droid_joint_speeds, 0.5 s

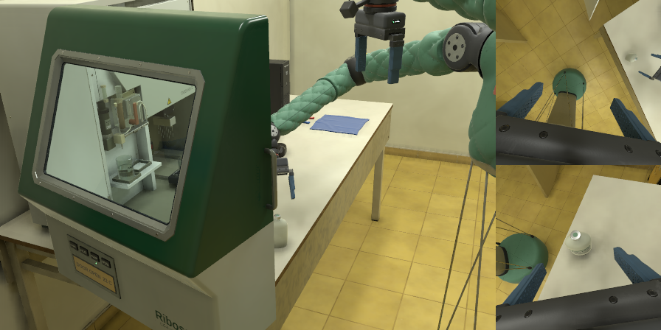R joints 6 74 -26 110 102 -56 -64, 606 -449 140, 14 60 -79, 97 -22 0, 110. L joints 111 30 -82 120 -65 96 -87, 543 -20 626, 0 0 -100, 0 -100 0, 110. Torso joints 802. Camera 1130 858 879, -29 -87 -41, -94 34 -4

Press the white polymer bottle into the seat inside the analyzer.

[-0.14, -0.20, 0.07, -0.15, 0.26, 0.12, -0.32, 0.06, 0.00, 0.00, 0.00, 0.00, 0.00, 0.00, 0.00, 0.00, 0.000]
